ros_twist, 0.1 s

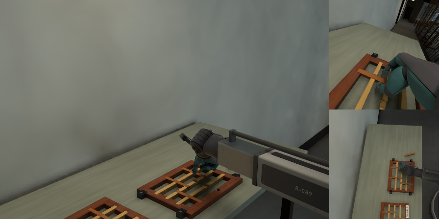R 748 -193 36, 40 3 -92, 3 -100 -2, 13, tips 15 25 122, 15 71 123, 7 35 85, -9 31 78, -18 32 69. Base. Camera -45 826 687, 66 -69 -30, -72 -69 0

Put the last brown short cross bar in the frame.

twist: {linear: {x: -0.063, y: -0.142, z: 0.080}, angular: {x: -0.03, y: 0.11, z: 0.26}}
gripper: {position: 0.013}
thumb: {thumb_x: 0.000, thumb_y: 0.000, thumb_z: 0.000}
index: {index_x: 0.000, index_y: 0.000, index_z: 0.000}
middle: {middle_x: 0.000, middle_y: 0.000, middle_z: 0.000}
ring: {ring_x: 0.000, ring_y: 0.000, ring_z: 0.000}
little: {little_x: 0.000, little_y: 0.000, little_z: 0.000}
cmd_vel: {linear: {x: 0.000, y: 0.000}, angular: {z: 0.00}}
